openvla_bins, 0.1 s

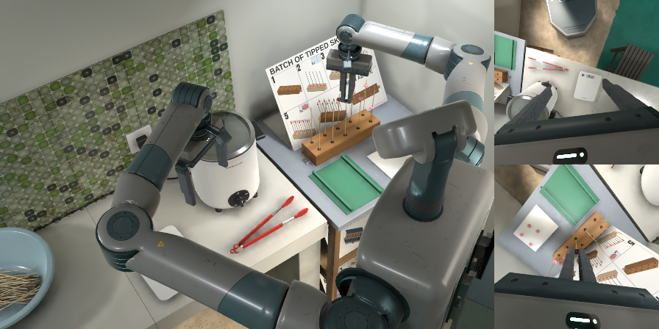R 315 -211 1930, 7 67 74, -94 -21 28, 11. L -97 39 1479, 8 68 73, -53 65 -54, 128. Base. Camera 1518, -8 -67 -74

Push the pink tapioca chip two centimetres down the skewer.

129 130 129 128 128 128 21 128 128 128 128 128 128 255 128 128 128
